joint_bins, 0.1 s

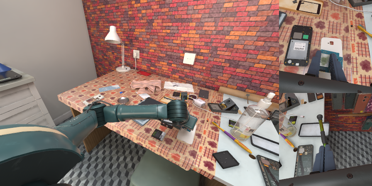R joints 78 74 -76 110 -111 53 29, 549 -330 137, 69 16 -71, 23 -97 0, 1. L joints 61 34 -67 110 -149 85 62, 549 111 63, 67 -3 -74, -7 -100 -2, 21. Torso joints 253. Base. Head 35 30. Camera 103 52 455, 71 49 -51, 57 -82 0

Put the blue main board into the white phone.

128 128 128 128 128 128 128 1 127 130 129 123 125 124 129 43 128 128 128 128 128 128
